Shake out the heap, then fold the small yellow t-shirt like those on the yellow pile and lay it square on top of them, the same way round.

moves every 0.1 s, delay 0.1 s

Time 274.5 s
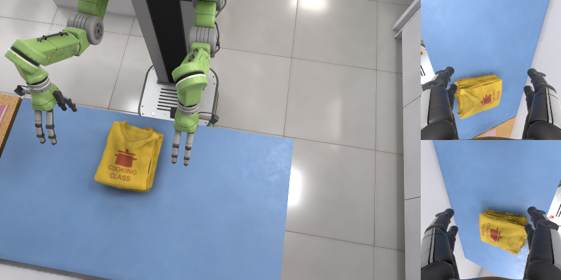C572 R378737344498591459514541590126t518426647i518574647m482574647r482426647e393728428 L480737328488591460485459410126t518574647i518426646m482426647r482574647e494727413

hold
hold
hold
hold
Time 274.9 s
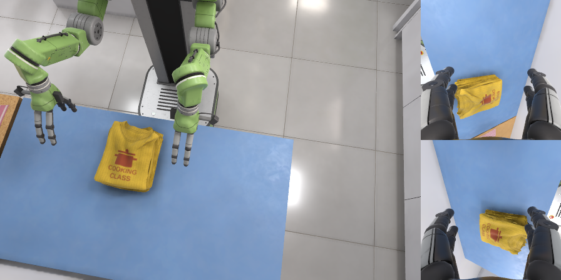C572 R378737344498591459514541590126t518426647i518574647m482574647r482426647e393728428 L480737328488591460485459410126t518574647i518426646m482426647r482574647e494727413

hold
hold
hold
hold
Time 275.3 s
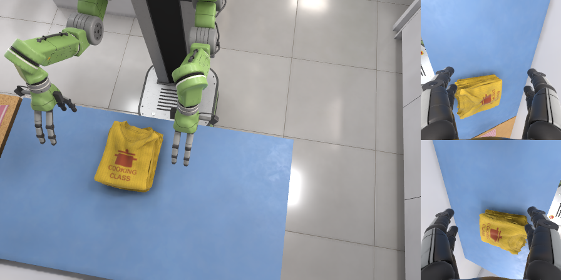C572 R378737344498591459514541590126t518426647i518574647m482574647r482426647e393728428 L480737328488591460485459410126t518574647i518426646m482426647r482574647e494727413

hold
hold
hold
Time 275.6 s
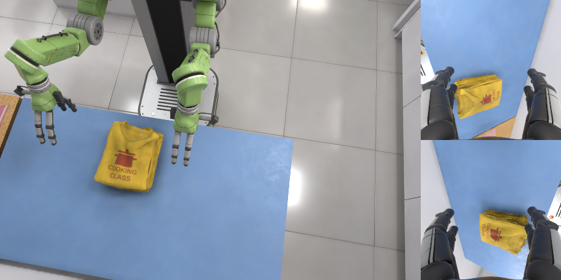C572 R378737344498591459514541590126t518426647i518574647m482574647r482426647e393728428 L480737328488591460485459410126t518574647i518426646m482426647r482574647e494727413

hold
hold
hold
hold
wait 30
done
